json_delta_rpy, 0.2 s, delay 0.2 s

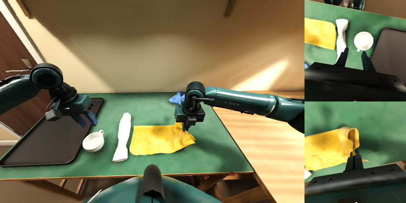R 414 -157 892, -1 -4 -100, 0 -100 4, 3. L 382 255 973, 0 -16 -99, 2 99 -16, 40. Base. Head 0 40. Camera 114 0 1311, 77 0 -64, 0 -100 0

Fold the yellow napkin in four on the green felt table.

{"right": {"position": {"x": 0.9, "y": 16.2, "z": 11.2}, "rotation": {"roll": -1.3, "pitch": 0.0, "yaw": 0.1}, "grip": 0.00}}
